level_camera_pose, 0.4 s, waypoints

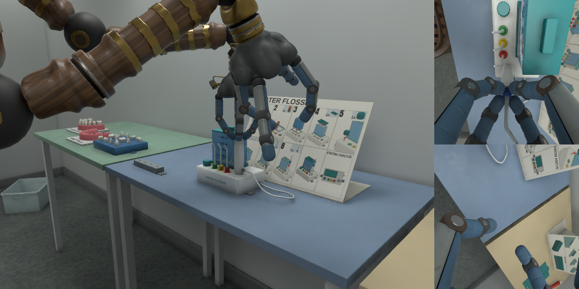R 140 100 655, 44 87 22, 84 -31 -45, 50, tips 0 -35 179, 146 0 157, 0 35 179, -146 0 158. L 62 188 931, 0 100 -3, 3 3 100, 16, tips 0 19 177, 17 0 178, 1 -16 178, -17 0 178. Base. Camera 365, 0 23 97, 100 1 0
R535525414544587522584469455050t500500500i500500500m500500500r500500500 L515547483500600497503503600016t500500500i500500500m500500500r500500500 B500500500

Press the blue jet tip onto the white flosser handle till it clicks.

Ri499500500r500500501 L515547483500600497503503600034t500509502i511500501m499489501r490500501
